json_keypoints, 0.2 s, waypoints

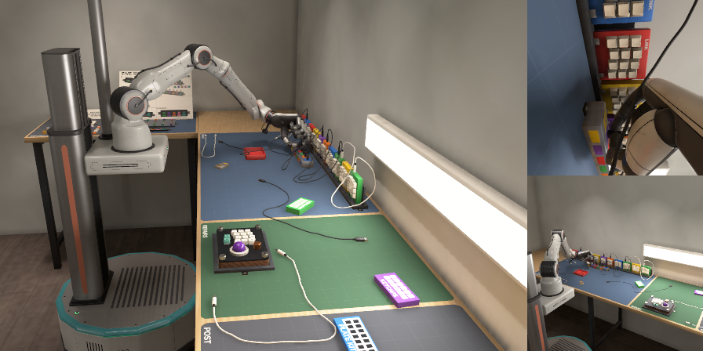R 778 155 40, 19 -79 -58, 97 4 25, 0, tips 21 54 155, 27 76 158, 9 64 89, -15 62 79, -32 60 72. Base. Camera 350 -1856 659, 12 93 -35, 99 -13 1
{"arm": {"points": [755.7, 250.5, 109.4, 768.3, 155.0, 37.2, 787.6, 155.9, 42.2], "thumb": [21.2, 53.6, 154.7], "index": [27.3, 76.4, 157.5], "middle": [9.4, 64.2, 88.7], "ring": [-15.0, 61.5, 79.0], "little": [-31.5, 59.8, 71.7]}, "base": [0.0, 0.0, 0.000]}

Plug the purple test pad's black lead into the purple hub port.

{"arm": {"points": [748.2, 248.3, 109.3, 768.2, 154.0, 37.1, 787.4, 156.4, 42.1], "thumb": [20.6, 52.5, 154.7], "index": [26.3, 77.4, 157.5], "middle": [8.6, 64.2, 88.6], "ring": [-14.6, 61.8, 78.6], "little": [-30.9, 59.8, 72.4]}, "base": [-0.1, 0.0, 0.000]}
